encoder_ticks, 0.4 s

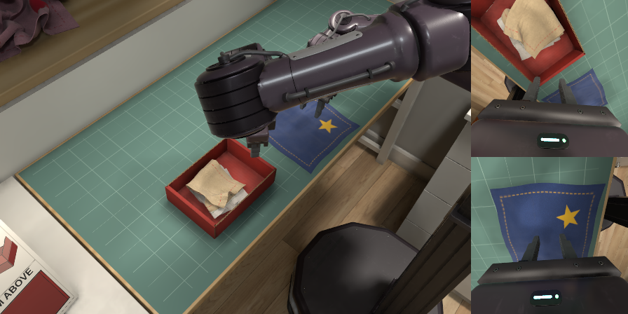R joints 12 8 -35 76 -57 -74 -1, 390 -37 60, 0 0 -100, -100 -1 0, 40. L joints 67 55 -108 103 -50 -19 0, 388 221 131, 5 -10 -99, 74 -66 10, 39. Torso joints 921. Base. Camera -25 783 979, 39 -47 -79, -74 -67 3
2183,2138,1645,2912,1405,1206,2035,40,2814,2670,824,3225,1475,1837,2054,39,921,0,0,2048

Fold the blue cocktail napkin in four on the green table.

2156,2175,1695,2950,1359,1214,2033,40,2779,2573,865,3191,1418,1797,2285,39,921,0,0,2048
